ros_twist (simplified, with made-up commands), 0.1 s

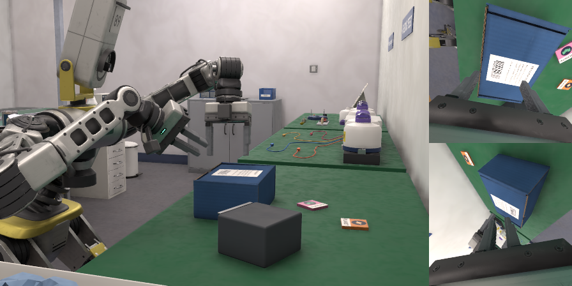R 422 -92 167, 56 66 -50, -66 -1 -75, 18. L 459 19 141, 6 -21 -98, 100 3 5, 82. Base. Camera 791 -1084 332, -31 94 -15, 95 32 0

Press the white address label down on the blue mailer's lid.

right_twist: {linear: {x: 0.028, y: -0.083, z: 0.136}, angular: {x: 0.00, y: 0.00, z: 0.00}}
right_gripper: {position: 0.058}
left_twist: {linear: {x: -0.128, y: 0.155, z: 0.093}, angular: {x: 0.00, y: 0.00, z: 0.00}}
left_gripper: {position: 0.090}
cmd_vel: {linear: {x: 0.000, y: 0.000}, angular: {z: 0.00}}
